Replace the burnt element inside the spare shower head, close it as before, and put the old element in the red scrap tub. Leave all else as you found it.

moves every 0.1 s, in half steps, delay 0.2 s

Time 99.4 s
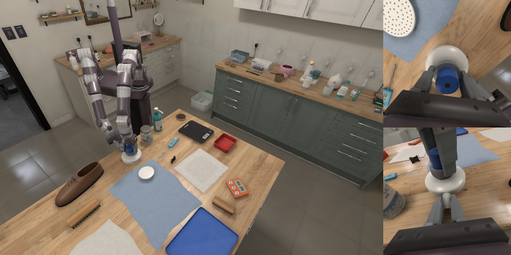C540 R400732466567550446437501423020e342650538 L414722452500600500402500520060e412616504

L499498502499612502500
L499498502499612502500
L499498502499612502500
L499498502499612502500
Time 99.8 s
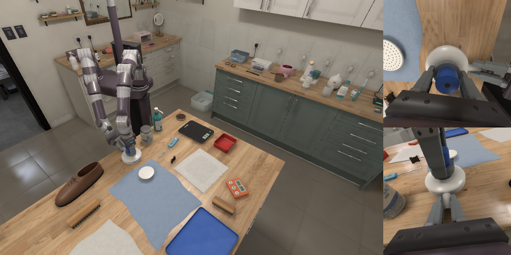C540 R400732466567550446437501422020e342650538 L414722452500600500440500580060e412616503

L499498502499612502500
L499498502499612502500
L499498502499614502500
L499498502499612502500
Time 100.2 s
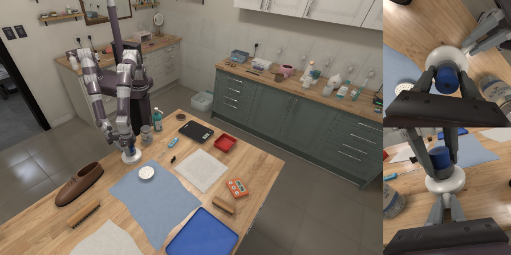C540 R400732466567550446437501422020e342650538 L414722453500600500519500598060e412616503

L499498502499612502500
L499498502499612502500
L499498502499612502500
L497498501499612502500
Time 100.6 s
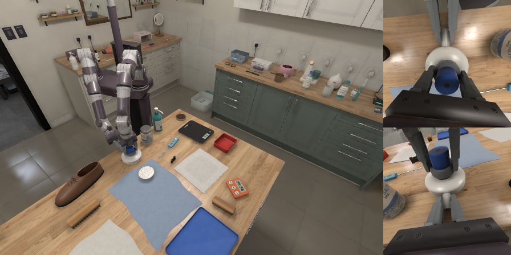C540 R400732466567550446437501422020e342650538 L414722453500600500586500551060e412616503

Re500500500 L497498501499612502500e501508503
L497498501499612502500
L499498502499612502500
L499498502501612503500
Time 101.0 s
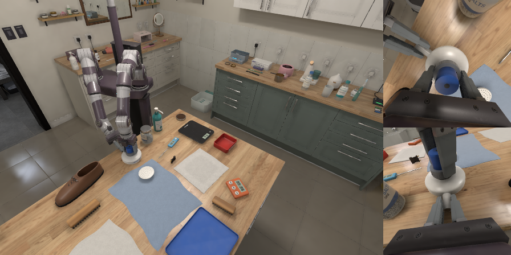C540 R400732466567550446437501423020e342650538 L414722453501600500596499470060e412616503

L499498502501612503500
L499498502501612503500
L499498502501612503500
L499498502501612503500
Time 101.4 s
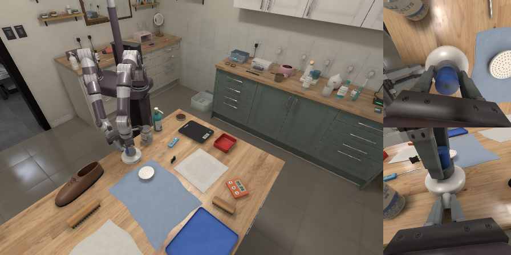C540 R400732466567550446437501423020e342650538 L414722452501600499542499409060e412616504

L499498502502612501500
L499498504500612500500
L499498504500612500500
L499498504500612500500
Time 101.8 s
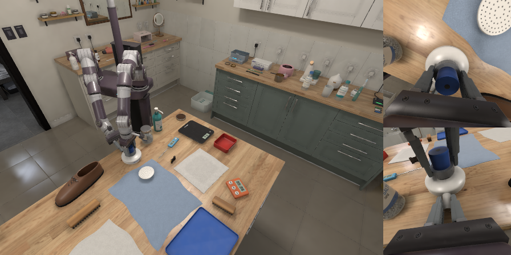C540 R400732466567550445436501423020e342650538 L414722452500600500461500408060e412616503

L499498502500604500500
L499498502500566500500
L499498504500524500500
hold
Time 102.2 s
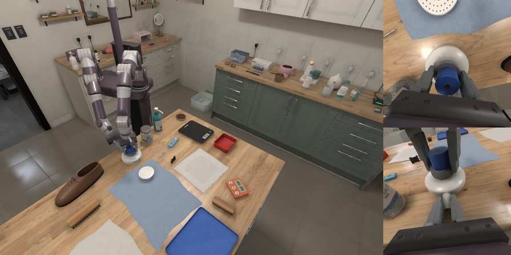C540 R400732466567550446437501423020e342650538 L414722452500600500406500465060e412616503

hold
hold
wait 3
L499498504500454500514
L499498504500408500500
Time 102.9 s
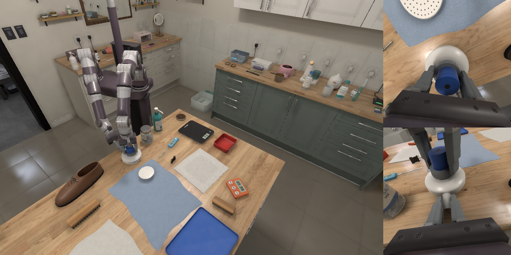C540 R400732466567550446437501423020e342650538 L414722452500600500403500475060e412616503

L499498504503390499500
L499496502501388498500
L499498502501386498500
L499498502500386500500
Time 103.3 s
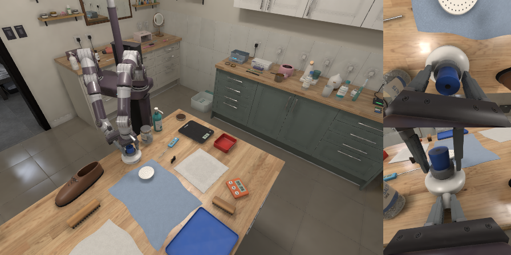C540 R400732466567550446437501423020e342650538 L414722453500600500429500429074e412616503

L499498502500388500500
L499496502500388500500
L497498503501388498500
L497498503501388498500
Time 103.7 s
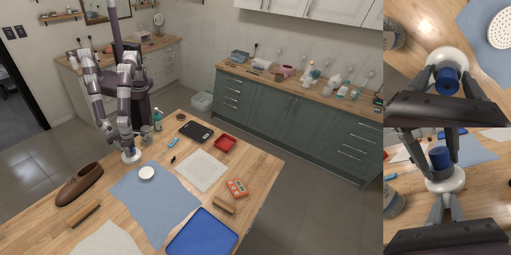C540 R400732466567550446437501423020e342650538 L414722453500600500505500400074e412616503

L499498504500388500500
L499498502500388500500
L499498502500388500500
L499498502500388500500
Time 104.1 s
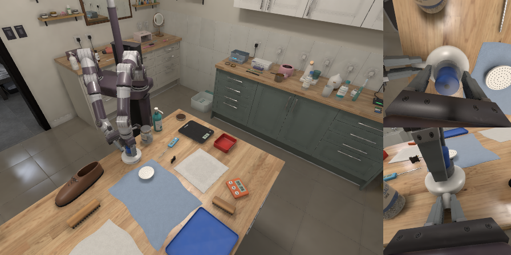C540 R400732466567550446437501423020e342650538 L414722453500600500578500437074e412616503

L499496502500388500500
L497496501501388498500
L497498501501388498500
L499498502500388500500
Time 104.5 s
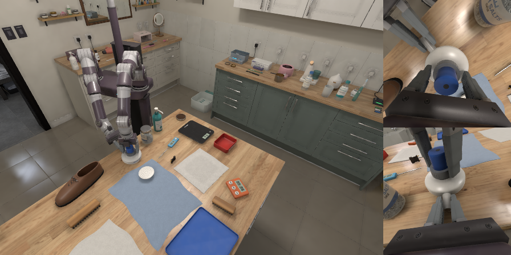C540 R400732466567550446437501423020e342650538 L414722453500600500599500516074e412615503

L499498504500388500500
L499496504500388500500
L499498504500388500500
L499498502500388500500
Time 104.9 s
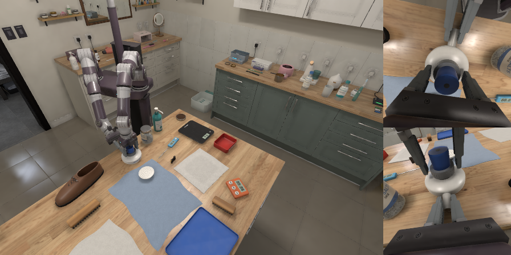C540 R400732466567550446437501423020e342650538 L414722453500600500554500584074e412615502

L497498501501388498500
L497498501501388498500
L499498502500388500500
L499498502500388500500
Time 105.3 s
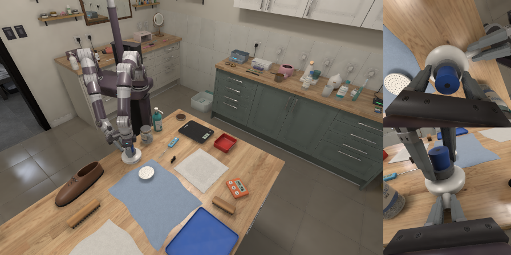C540 R400732466567551446437501423020e342650538 L414722453500600500474500596074e412615502

L499496504501388498500
L499496504501396498500
L499498502498434499500
hold
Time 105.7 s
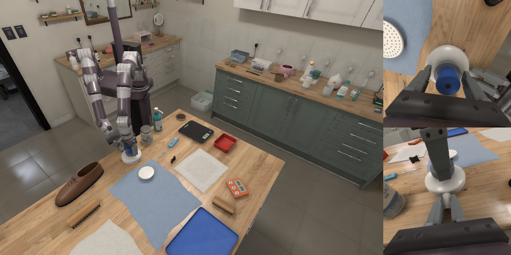C540 R400732466567551446437501423020e342649538 L414722453500600500411499545074e412615502

hold
hold
hold
hold
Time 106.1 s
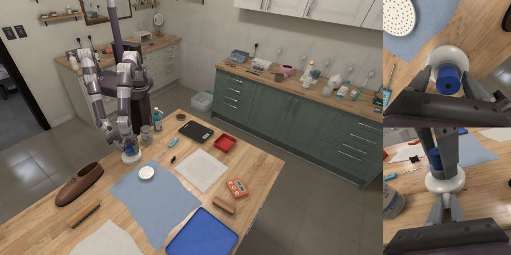C540 R400732466567551446437501423020e342650538 L414722453500600500402500518074e412615502

L497496501
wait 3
L499498502500546500460
L499498502500592500460
L499498502500610500460
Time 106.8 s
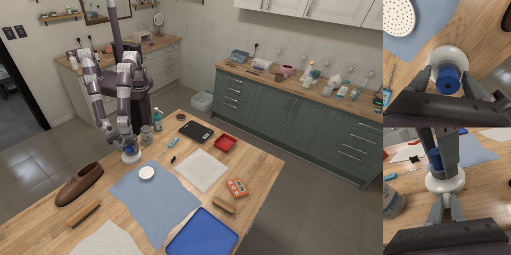C540 R400732466567551446437501423020e342650538 L414722452500600500402500522074e412615502

L499498502500612500490
L499498502500612500490
L499498502499614502490
L499498502499614502500
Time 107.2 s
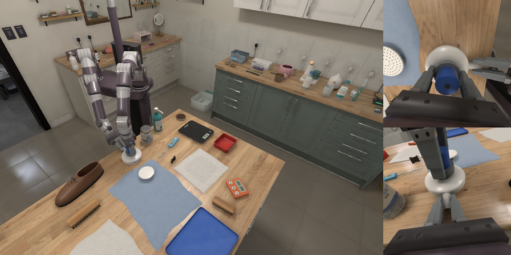C540 R400732466567550446437501423020e342650538 L414722452500600500448500586060e412615502

L499498502500612500500
L499498502500612500500
L499498502500612500500
L499498502500612500500
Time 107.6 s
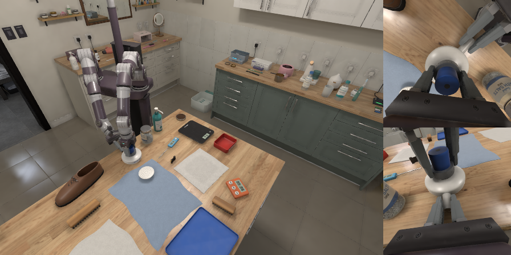C540 R400732466567550446437501423020e342650538 L414722452500600500530500596060e412615502

L499498502499612502500
L499498502499614502500
L499498502497612501500
L499498502497612501500
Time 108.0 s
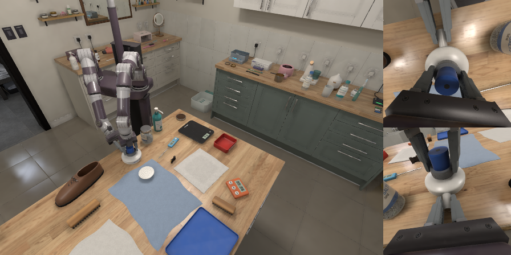C540 R400732466567550446437501423020e342650538 L414722453500600501591500542060e412615501

L497498501499612502500
L497498501499612502500
L497498501499612502500
R499498504 L497498501499612504500
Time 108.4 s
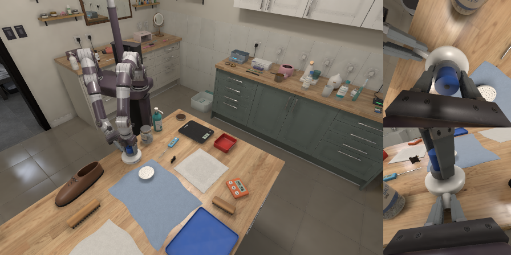C540 R400732466567550446437501423020e342650538 L414722453501600500592499461060e412615501

L497498501501612503500
L499498502501614503500
L499498504501612503500
L499500504501612503500
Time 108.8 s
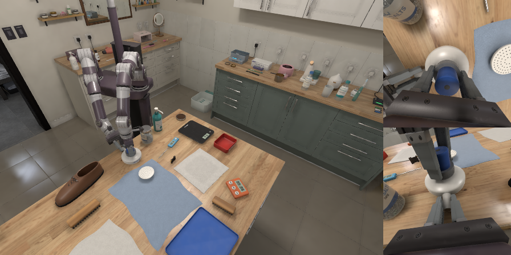C540 R400732466567550445436501423020e342650538 L414723452501600500533499405060e412615501

L499498504502612501500
L499498504502612501500
L499498504500614500500
L499498504500614500500
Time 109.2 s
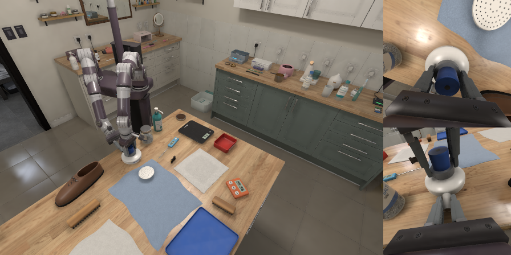C540 R400732466567550445436501423020e342650538 L414723452500600499452499412060e412615501

L499498502500604500500
L499498502500566500500
hold
hold
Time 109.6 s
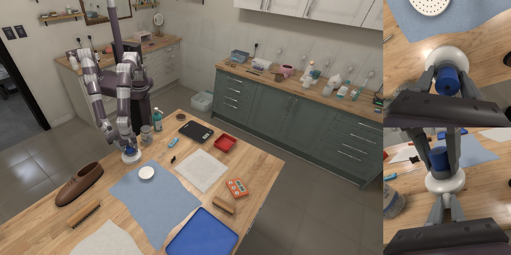C540 R400732466567550446437501423020e342650538 L414723452500600500404500471060e412615501

hold
L499498502500454500514
L499498502501408498500
L499498504501390498500
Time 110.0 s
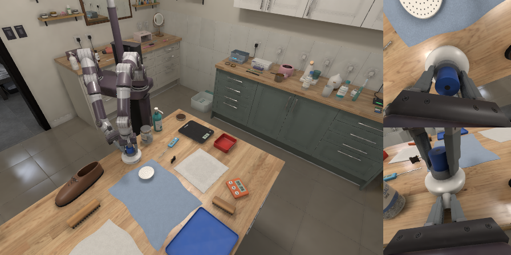C540 R400732466567550446437501423020e342650538 L414723452500600500404500472061e412615501

L497498503501388498500
L497498501500386500500
L499498502500386500500
L499498504501388498500
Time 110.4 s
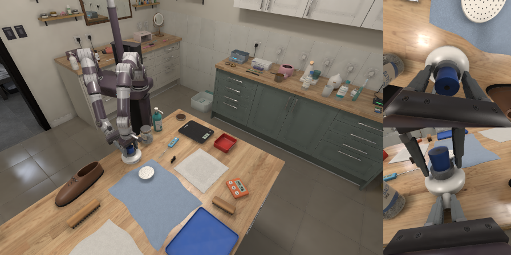C540 R400732466567550446437501423020e342650538 L414723452500600500455500411074e412615501

L499498504501388498500
L499498504500388500500
L499498502500396500500
L499498502500434500500
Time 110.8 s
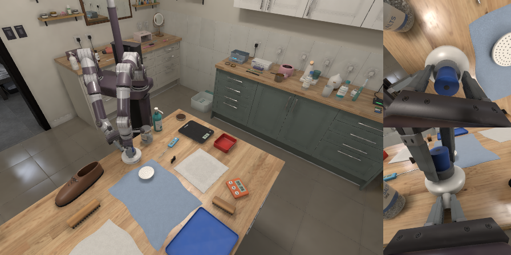C540 R400732466567550446437501423020e342650538 L414723452500600500536500407074e412615501

hold
hold
hold
L497498503500544500460
